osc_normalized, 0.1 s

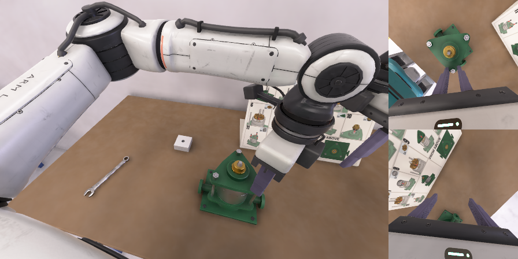R 522 -201 179, 0 1 -100, -84 -55 0, 100. L 363 -49 154, 0 0 -100, 91 -41 0, 26. Base. Head 21 43. Camera 148 30 481, 69 26 -68, 36 -93 0

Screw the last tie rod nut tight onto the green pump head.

[0.000, 0.000, 0.000, 0.000, 0.000, 0.000, -0.56, 0.000, 0.000, 0.000, 0.000, 0.000, 0.000, 1.00, 0.000, 0.000, 0.000, 0.000, 0.000]
